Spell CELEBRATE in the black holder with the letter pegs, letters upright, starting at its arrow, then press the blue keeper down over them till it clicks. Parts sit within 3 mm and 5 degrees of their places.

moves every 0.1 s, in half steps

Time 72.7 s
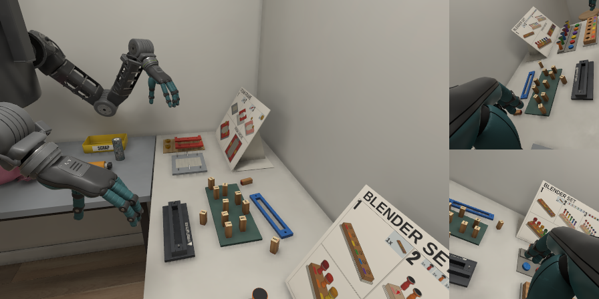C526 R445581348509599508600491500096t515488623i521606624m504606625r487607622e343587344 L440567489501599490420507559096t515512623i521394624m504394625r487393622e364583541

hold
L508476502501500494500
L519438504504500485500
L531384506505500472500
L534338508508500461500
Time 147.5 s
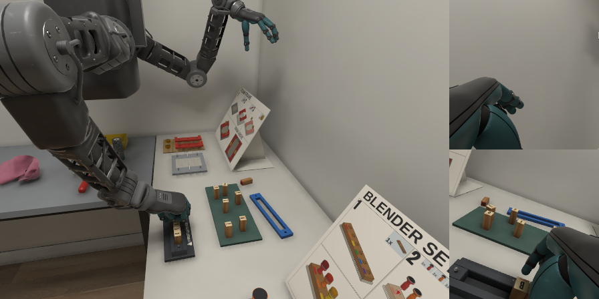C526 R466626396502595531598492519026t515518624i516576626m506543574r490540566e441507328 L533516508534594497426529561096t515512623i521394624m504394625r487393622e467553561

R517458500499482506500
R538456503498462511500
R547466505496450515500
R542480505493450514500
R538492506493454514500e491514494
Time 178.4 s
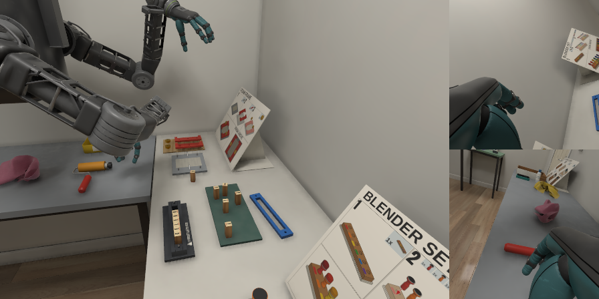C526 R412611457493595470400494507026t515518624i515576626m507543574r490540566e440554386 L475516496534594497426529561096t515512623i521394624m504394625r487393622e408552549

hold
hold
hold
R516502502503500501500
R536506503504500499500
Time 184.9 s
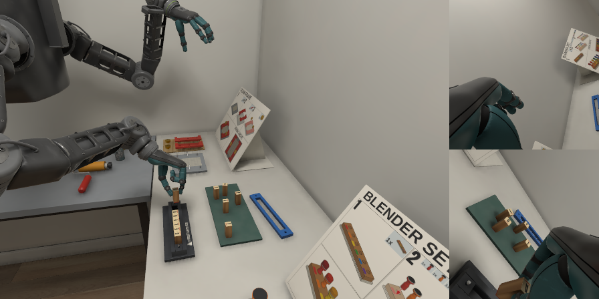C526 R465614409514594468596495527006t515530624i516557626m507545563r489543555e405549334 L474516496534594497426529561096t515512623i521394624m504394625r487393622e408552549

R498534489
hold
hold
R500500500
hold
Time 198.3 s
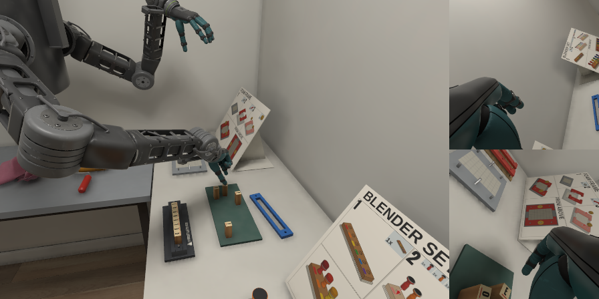C526 R502618439538593503507494600026t515518624i515575625m507544574r490540566e429545350 L474516496534594497426529561096t515512623i521394624m504394625r487393622e408553549

hold
hold
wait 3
R499502498
hold
hold
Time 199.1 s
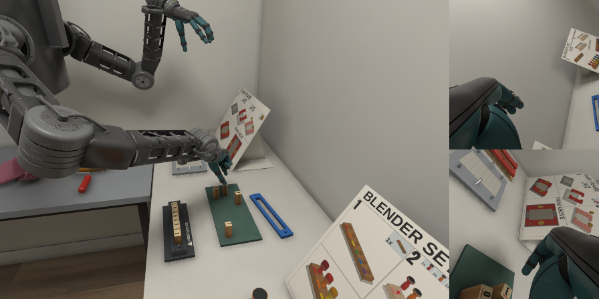C526 R502619439538593503507494600026t515518624i515575625m507544574r490540566e429545350 L474516496534594497426529561096t515512623i521394624m504394625r487393622e408552549

hold
R502508499t500504500i500495500
R502516499500502500500
R502524499t500504500i500495500
R502526499t500504500i500495500
R501526497i500495500
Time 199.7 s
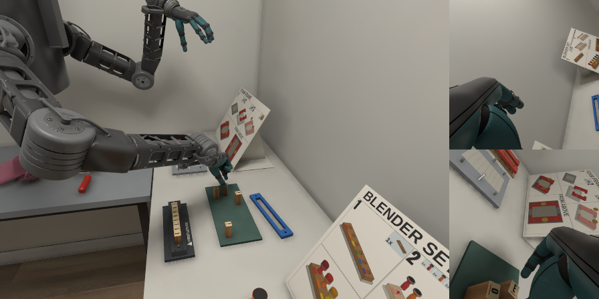C526 R502622439538593502508494600019t515523624i515570625m507544574r490540566e428547352 L474516496534594497426529561096t515512623i521394624m504394625r487393622e408552549

R500524500500502500500t500503500i500495500
R500520500t500504500i500495500
R500512500i500495500
R500506500t500504500i500494500
Rt500504500i501494500
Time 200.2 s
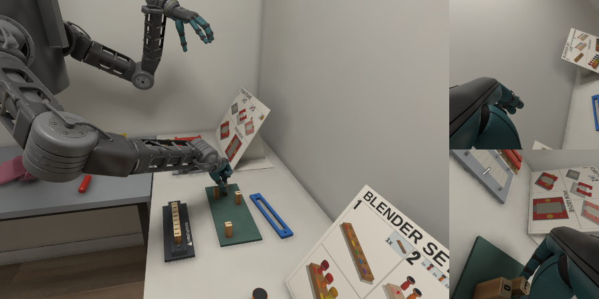C526 R502627439538593502509494599010t515528624i515562626m507544574r490540566e428549353 L474516496534594497426529561096t515512623i521394624m504394625r487393622e408552549

Rt500504500i501494500
Rt500501500i500497499
Rt500506498i501493497m500500499r500500499
Rt501511497i502489496m500500497r500500497
R500498500t501513496i502488496
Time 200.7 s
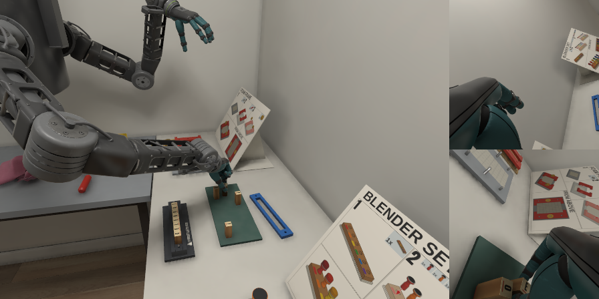C526 R502627439538593502509494599007t515529624i516558625m507544573r490540565e428549353 L474516496534594497426529561096t515512623i521394624m504394625r487393622e408552549

R500482500t501513496i502488496m500500497r500500497
R499462498500496500500m500500497r500500497
R494440494493484500500i502487496m500500497
R484430491484470501500m500500497r500500497
R471440486477456498500
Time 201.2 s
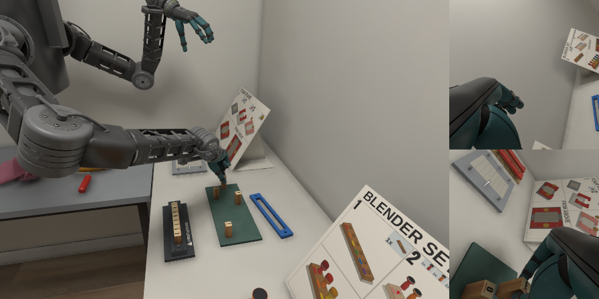C526 R501616437537593501498500600006t515530624i516558626m507544568r490540560e429544350 L474516496534594497426529561096t515512623i521394624m504394625r487393622e408552549

R457460479476446497500m500500497r500501497
R449482474475442495500e502470484
R452492475477438494500t502513497m500500497r500501498e501480490
R456498474481436493500e499486491
R457500476487434495500
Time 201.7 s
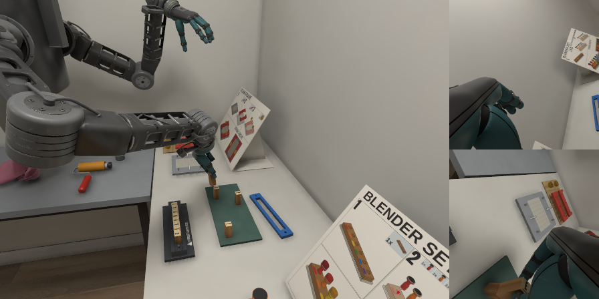C526 R489611431542591503449521584006t515530624i516558626m507544564r490542557e429538346 L474516496534594497426529561096t515512623i521394624m504394625r487393622e408552549

R459502475492434496500m500501498r500501499
R462502472499432498500
R462500472503432505500
R465500473504434509500
R465500473506436516500
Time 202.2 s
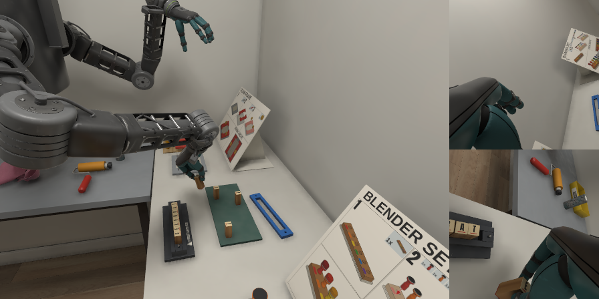C526 R479611425534591526411522540006t516530624i516558626m507545562r490543556e428537344 L474516496534594497426529561096t515512623i521394624m504394625r487393622e408552549

R464500471506436520500
R459500472504440524500e520500523
R455502470501444526500
R450514469498450526500
R450530469498458523500
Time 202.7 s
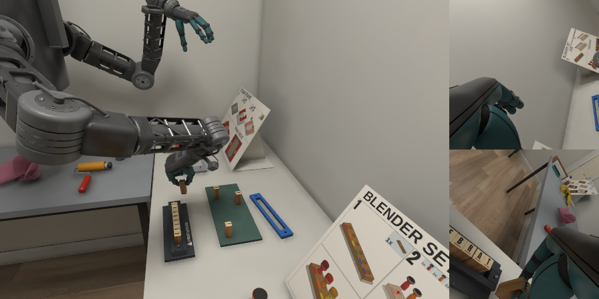C526 R466612417497593537401501490006t516530624i516558626m507545562r490543556e431538349 L475516496534594497426529561096t515512623i521394624m504394625r487393622e408552549

R464540479497474514500
R483540490497488507500
R494524499
R498510501
hold
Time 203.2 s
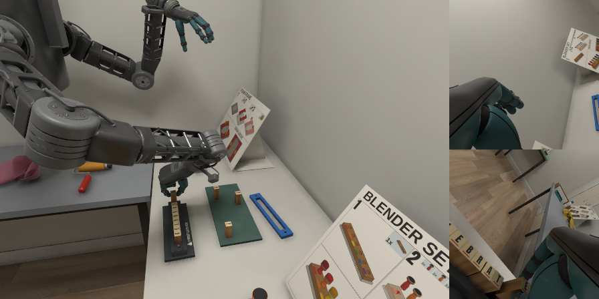C526 R461619415486593535403494477006t516530624i516558626m507545562r490543556e432542352 L474516496534594497426529561096t515512623i521394624m504394625r487393622e408552549

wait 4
R502498499
hold
hold
hold
R500502500
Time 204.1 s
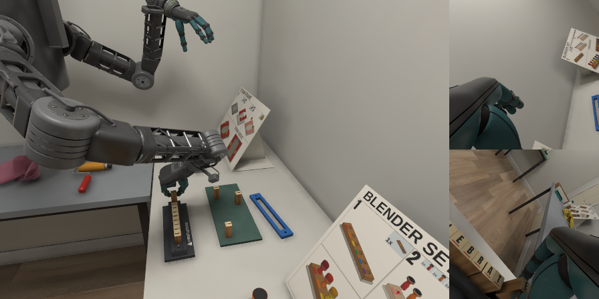C526 R461619414486593535403494477006t516530624i516558626m507545562r490543556e432542352 L474516496534594497426529561096t515512623i521394624m504394625r487393622e408552549

R501506497
R502508496
R502510496497500499500
R502510496
R501510497
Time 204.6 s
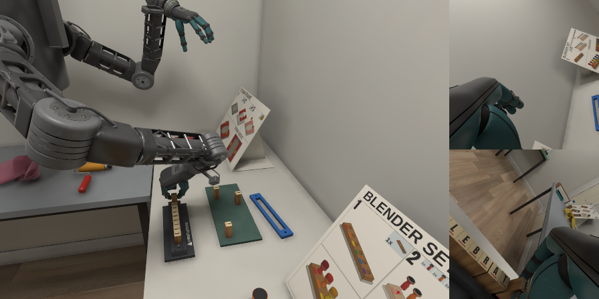C526 R462621413487593534403494478006t516530624i516558626m507545562r490543556e432542352 L474516496534594497426529561096t515512623i521394624m504394625r487393622e408552549

R501510497
R502512499
R500512500
R500512500
R500512500
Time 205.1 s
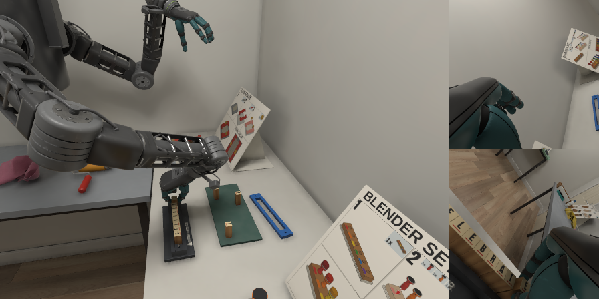C526 R462624413486593534403494478006t516530624i516558626m507545562r490543556e432544353 L474516496534594497426529561096t515512623i521394624m504394625r487393622e408552549

R502512499
R502510499
R502510499
R500508500
hold
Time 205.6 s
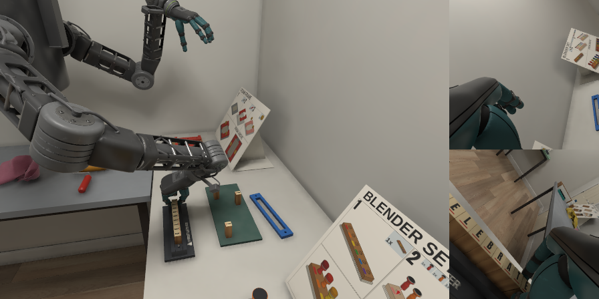C526 R462626413486593534403494478006t516531624i516558626m507545562r490543556e432545354 L474516496534594497426529561096t515512623i521394624m504394625r487393622e408552549

Rt503512496i502487495
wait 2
Rt501506499i501493498
R502498499t499500500i500500501
Rt500498500i500502500
Rt500496500i500504500
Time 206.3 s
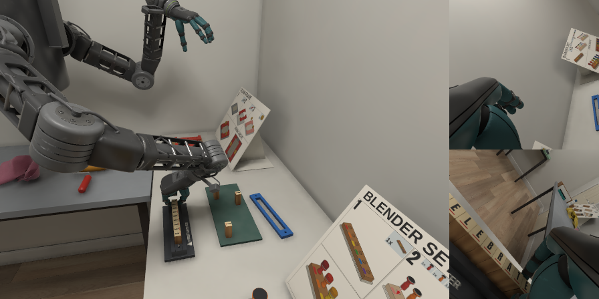C526 R462626413487593534403494478009t516529624i516561626m507545562r490543556e432545354 L474516496534594497426529561096t515512623i521394624m504394625r487393622e408552549

Rt500490500i499512499m500500502r500499502
Rt500479500i499524499m500497504r500499505
Rt499485500i499520499m500500505r500499505
Ri500511499m500500506r500499506
Rt500498500i500502500m499500506r500499505
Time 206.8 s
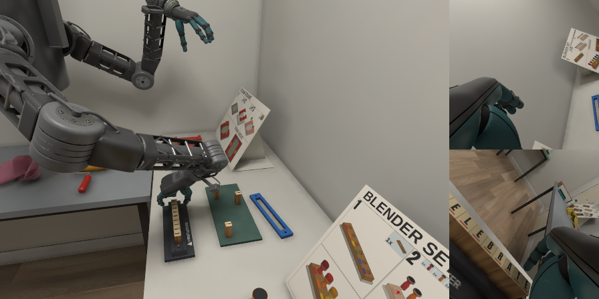C526 R462626413487593534403494478038t515511624i515583625m507544569r490541562e432545354 L474516496534594497426529561096t515512623i521394624m504394625r487393622e408552549

Rm499500505r500499504
R500496500m500500504
R500482500r500500501
R507464500500504500500r500500501
R528450498501518494500e498474479
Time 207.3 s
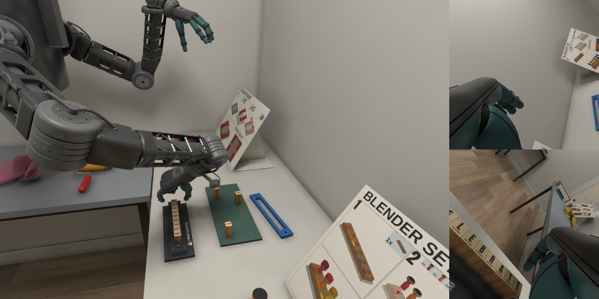C526 R463621413488593534402494480039t515510624i515583625m507544574r490540566e432543353 L474516496534594497426529561096t515512623i521394624m504394625r487393622e408552549

R550448500502532489500e496470476
R566464501502544484500e493478478
R570486504500552483500e492490484
R567498503498558482500e488492482
R562500502497562481500
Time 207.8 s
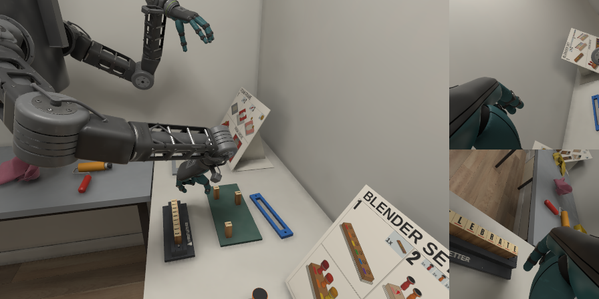C526 R481615414517593533403509524039t515510624i515583625m507544574r490540566e430539348 L474516496534594497426529561096t515512623i521394624m504394625r487393622e408552549

R555500504495564482500
R551502504493566483500
R549502508493566486500
R549500508492568488500
R546500508492570491500e502490496
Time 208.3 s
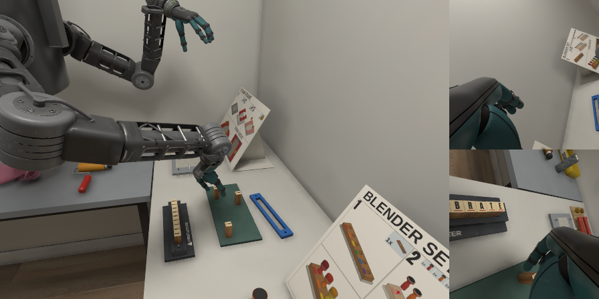C526 R495615414542591508435523573039t515510624i515583625m507544574r490540566e427538344 L474516496534594497426529561096t515512623i521394624m504394625r487393622e408552549

R546500508493570493500e508488502
R546500508495570496500
R546500508498570497500
R548500506501570497500
R549500505503570501500
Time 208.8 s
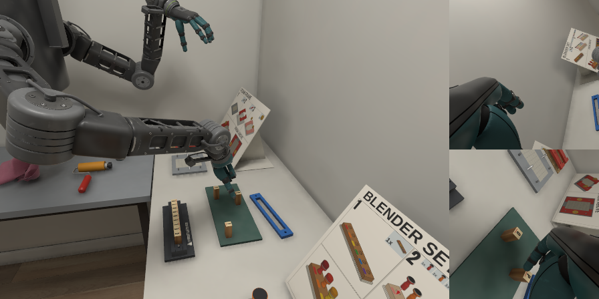C526 R507615415539589479491527596039t515510624i515583625m507544574r490540566e430536346 L474516496534594497426529561096t515512623i521394624m504394625r487393622e408552549

R551500504507570500500
R553500503508570497500
R552500501509570496500
R554500502511568495500
R559500501513566491500
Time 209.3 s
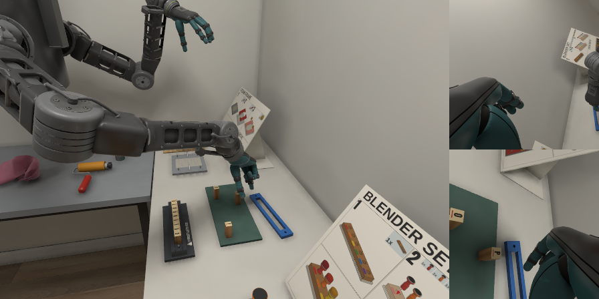C526 R521615415524591467550518585039t515510624i515583625m507544574r490540566e434539353 L474516496534594497426529561096t515512623i521394624m504394625r487393622e408552549

R563500501512566489500e518518541
R568506500511564488500e522518550
R570514501510560486500
R559540499507554486500
R542562498505546487500
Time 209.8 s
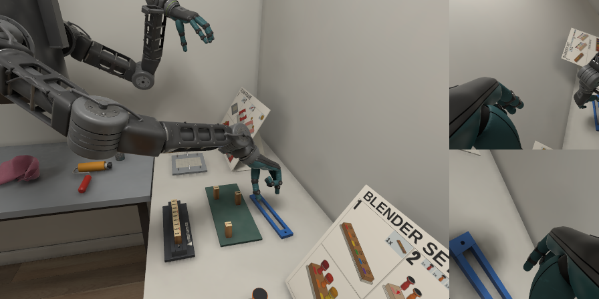C526 R537620415516592465587503549039t515510624i515583625m507544574r490540566e439545368 L475516496534594497426529561096t515512623i521394624m504394625r487393622e408552549

R522564500503532491500
R506548501503520493500
R499524498
R498510497499504498500
hold
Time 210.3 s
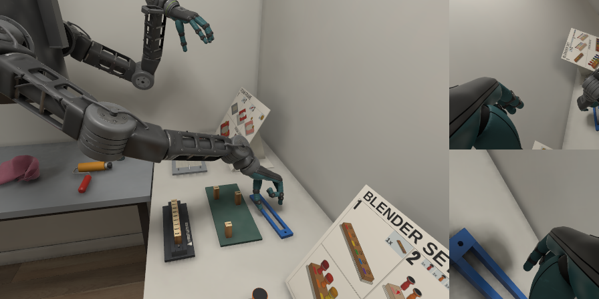C526 R539628415515592465593499537039t515510624i515583625m507544574r490540566e439551376 L474516496534594497426529561096t515512623i521394624m504394625r487393622e408552548

hold
R502508499t500505500i500495500
R502518496
R501526494500502500500i500495500
R502526496t500501500i500498500
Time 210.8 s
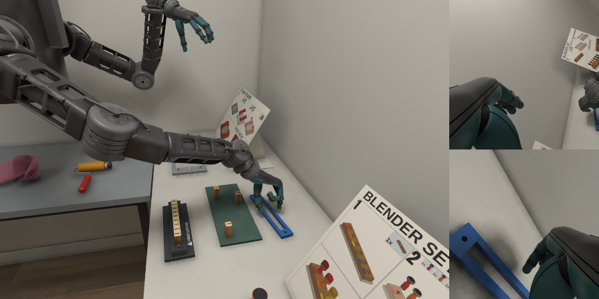C526 R539632415515592464593499536031t515515624i515578626m507544574r490540566e439552378 L474516496534594497426529561096t515512623i521394624m504394625r487393622e408552548

R502522499t500505499i501494499m500500499r500500499
R500518500t500501500i500497500m499500500r499500500
R499512498t500506499i500494499m500500499r500500499
R500508500t500499500i500503500m500500501r500500501
hold
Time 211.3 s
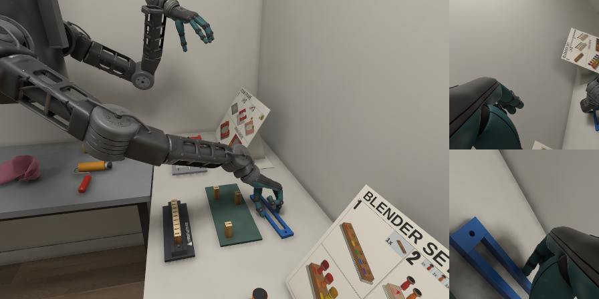C526 R540635415515592464593499536027t515517624i515574625m506544574r490540566e439554381 L474516496534594497426529561096t515512623i521394624m504394625r487393622e408552548

Rt500498501
Ri499503501
Ri500503501
Rt501505500i500496500
Ri500495500
R498502497i500494500
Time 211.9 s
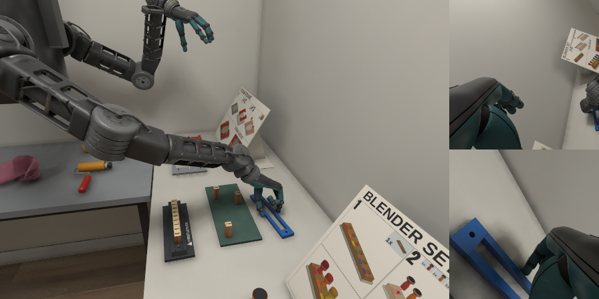C526 R540635415515592464593499536026t514518625i515575626m506544574r490540567e439554381 L474516496534594497426529561096t515512623i521394624m504394625r487393622e408553548

Rt501505500i500495500
Rt501505500i500494500
Rt500501500i500498500
Rt501507498i501492498m500500499r500500499
Rt502514497i502486497m500500497r500500497
Rt502518496i502482496
Rt502516497i502485497m500500497r500500497
Rt501517497i502484496m500500497r500500497
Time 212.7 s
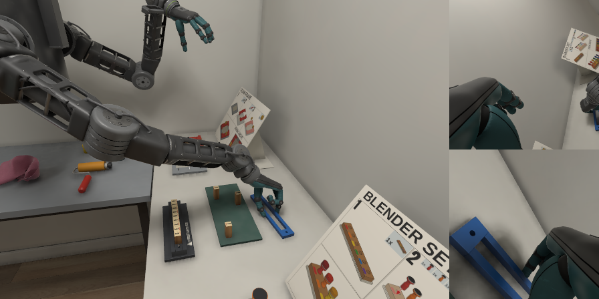C526 R540635414515592465593499536021t515521624i515571625m506544571r490540563e439554381 L474516496534594497426529561096t515512623i521394624m504394625r487393622e408552548

Rm500500497r500500497
Rm500500497r500500497
Rm500500497r500501497
R500498500
R500484500m500500497r500501497
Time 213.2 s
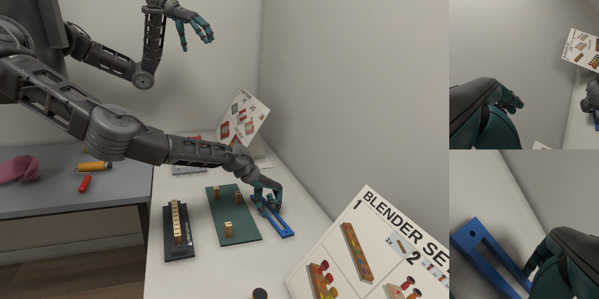C526 R540635414515592464593499536021t515521624i515571625m506544567r490541559e439554381 L474516496534594497426529561096t515512623i521394624m504394625r487393622e408553548

R500464500t502514497i502486497m500500497
R500430500t501509498i501491498r500501498e505470458
R491408497t501507499i501493499m500501498e504460442
R459414489499502503500t500509498i501491498r500501499
R424442481497504507500t500511498i501489498
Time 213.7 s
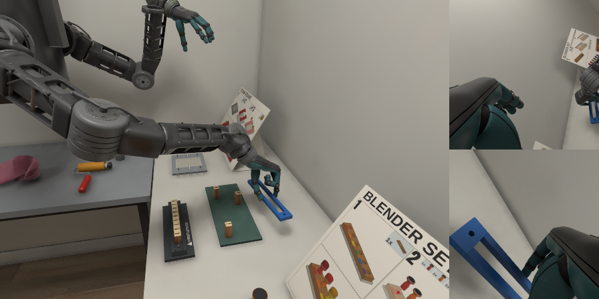C526 R534617413514592464594500535022t515521624i515571626m506545563r490543556e438547368 L475516496534594497426529561096t515512623i521394624m504394625r487393622e408552549

R399474476497504509500t501513497i502487497
R394494475496506512500t501515497i502486497
R393506473496508515500t501516497i502484496
R394508475495508518500t501517496e469488451
R392508476495508518500e470488455
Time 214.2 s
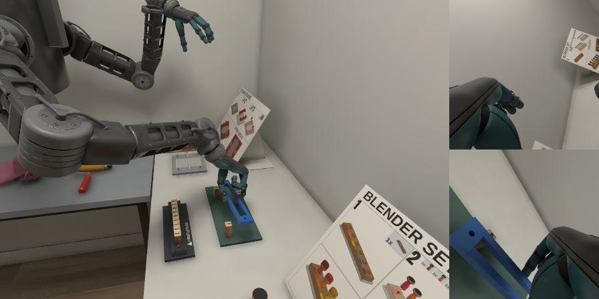C526 R506616406501592460595512530022t515521624i515571625m506545563r490543556e429545350 L474516496534594497426529561096t515512623i521394624m504394625r487393622e408552549

R393508473495510518500e468488456
R390510473497508517500e467488457
R390508473496506515500e464486457
R393508473497506509500e459486457
R399508476497504507500e462484461
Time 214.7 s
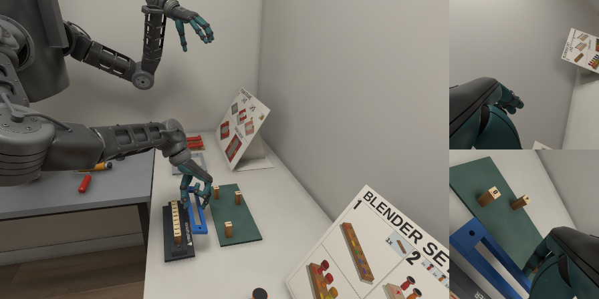C526 R477618399489590458595523523021t515522624i515571625m506545563r490543556e419541338 L474516496534594497426529561096t515512623i521394624m504394625r487393622e408552549

R420506481499502506500
R449504489
R477502494
hold
hold
R500500500
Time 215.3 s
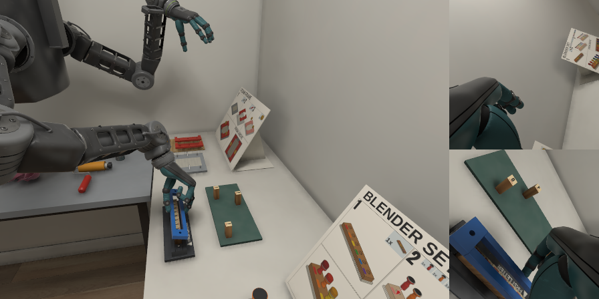C526 R468619397487590458594525523021t515522624i515571625m506545563r490543556e414539333 L474516496534594497426529561096t515512623i521394624m504394625r487393622e408552548

hold
R497504499
R496508498502500499500
R493510497
R496510498
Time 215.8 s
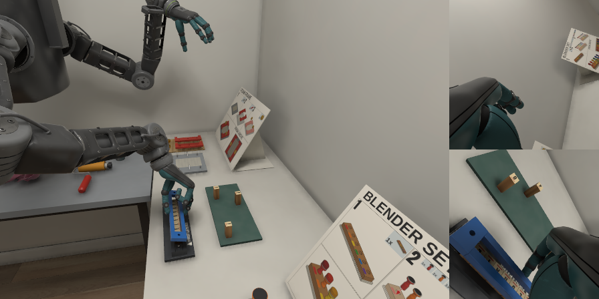C526 R467620396487590458594524523021t515522624i515571625m506545563r490543556e414539333 L474516496534594497426529561096t515512623i521394624m504394625r487393622e408552548

R497510499501500497500
hold
R497502499500500500500
R497500499
R497502499
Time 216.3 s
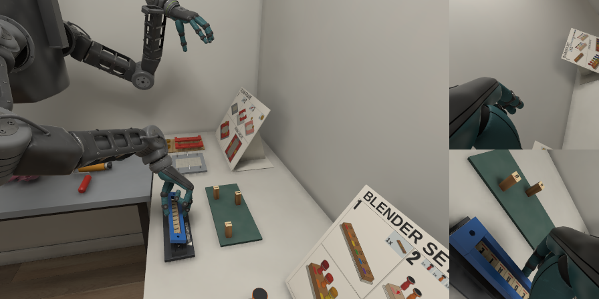C526 R466622396488590458595523523021t515522624i515571625m506545563r490543556e413539333 L474516496534594497426529561096t515512623i521394624m504394625r487393622e408552548

R494502499502500489500
R493504497506500477500
R491506497507500471500
R492508498507500471500
R494510499506500477500
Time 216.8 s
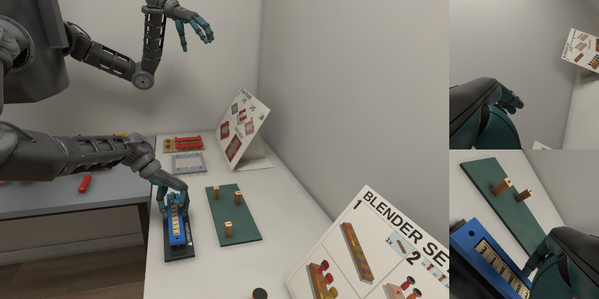C526 R465623396507593463597502523021t515522624i515571625m506545563r490543556e409539330 L474516496534594497426529561096t515512623i521394624m504394625r487393622e408552548

R497510499504500485500
R500510500
R503510501501500497500
R503508501
hold
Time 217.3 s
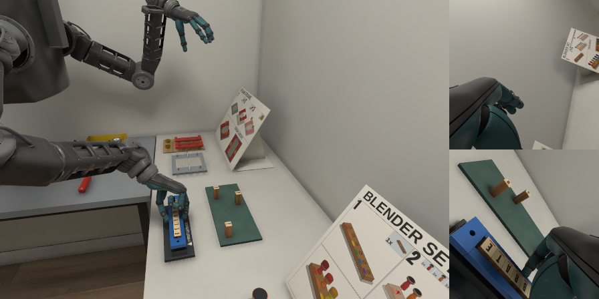C526 R466626396511593464597497523021t515522624i515571625m506545563r490543556e408540330 L474516496534594497426529561096t515512623i521394624m504394625r487393622e408552548

hold
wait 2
R500502500
R500506500501500497500
R500510500
R498510501
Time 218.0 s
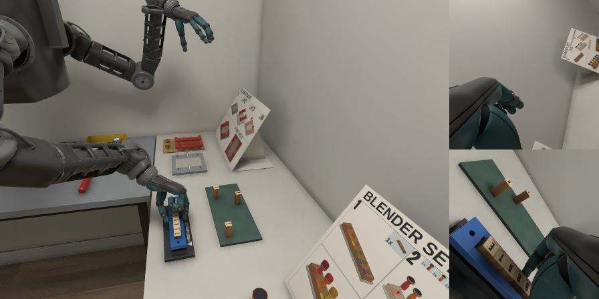C526 R466627396512593465597496523021t515522624i515571625m506545563r490543556e408541331 L474516496534594497426529561096t515512623i521394624m504394625r487393622e408552548

R500510500
R500510500
hold
hold
R499508498
R499514498t503527493i504473491m500500501r500500501
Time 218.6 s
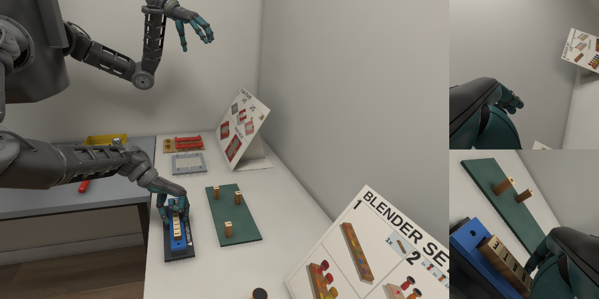C526 R466628396512593465597496523021t514522624i515571625m506545563r490543556e408542331 L474516496534594497426529561096t515512623i521394624m504394625r487393622e408552549

R499520498t505539485i506462483
R499524498t506540484i507462482
R496528498
R496530498m500500499r500500499
Ri507463484
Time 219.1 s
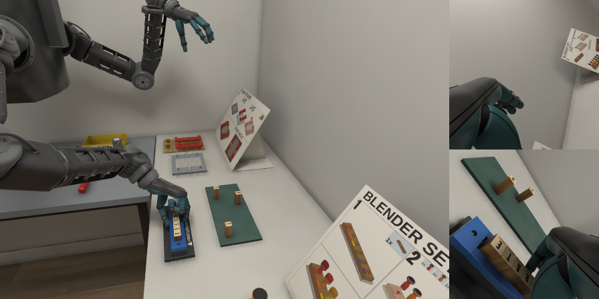C526 R466630396513593464597495523021t512520624i515568624m506545563r490543556e408543332 L475516496534594497426529561096t515512623i521394624m504394625r487393622e408553549

hold
R493518497
R495510496
R496502498
R496498498
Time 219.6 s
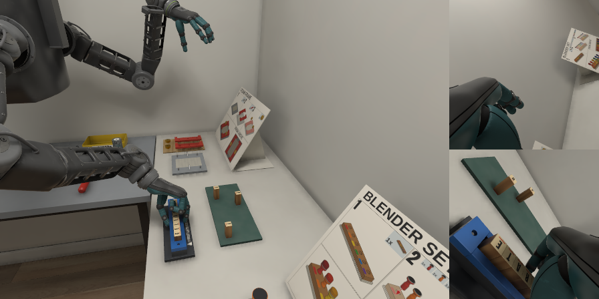C526 R466629396513593465597496523021t513521624i515569625m506545563r490543555e408543331 L475516496534594497426529561096t515512623i521394624m504394625r487393622e408553549

R496498498
hold
hold
R499498498
hold
R497496499
hold
Rt505539485i507461482
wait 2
R499496498t502521495i503479494
Rt500500499i500499500
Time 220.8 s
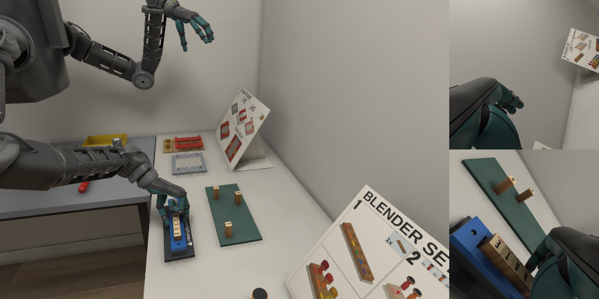C526 R466629396513593465597496524021t514522624i515570625m506545563r490543555e408542331 L474516496534594497426529561096t515512623i521394624m504394625r487393622e408552549

Rt500498500i500502500
R499496498t500496500i500504500
R500496500t500490500i500509500m500499503r500499503
Rt501489500i500513500m500499507r500499505
Rt501493500i500508500m500498507r500499505
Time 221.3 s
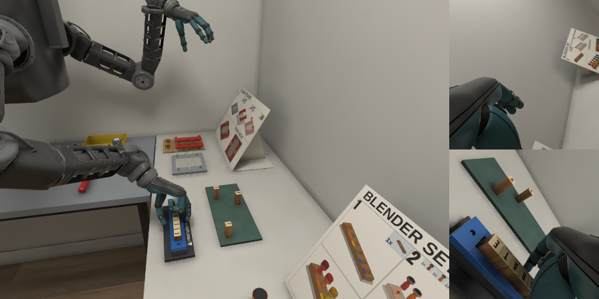C526 R466628396512593465597496523038t514511624i515583625m506544568r490542559e408542331 L474516496534594497426529561096t515512623i521394624m504394625r487393622e408552548

Ri500502500m500500506r500499506
R500498500m500500505r500499505
R499482498r500499504
R497460495
R485432478r500500501
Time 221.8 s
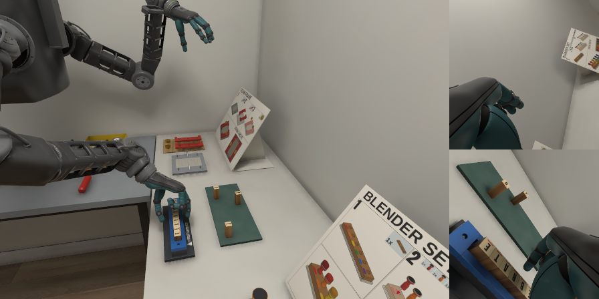C526 R465623396513593465597496523039t515510624i515583626m506543574r490540565e407540330 L474516496534594497426529561096t515512623i521394624m504394625r487393622e408552549

R471414457
R454414435
R446428428
R454450439
R470468460
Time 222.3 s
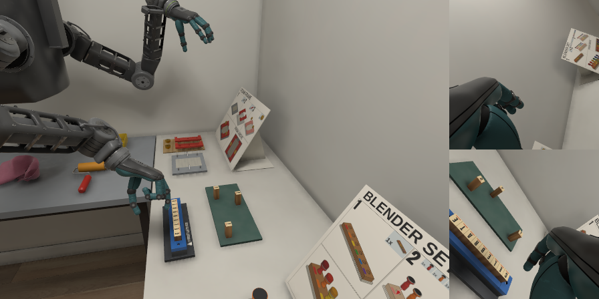C526 R454604380513593465597496523039t515510624i515583626m506543574r490540566e394517319 L474516496534594497426529561096t515512623i521394624m504394625r487393622e408553548

R486486483m500500501
R497496495
R500500500
hold
hold
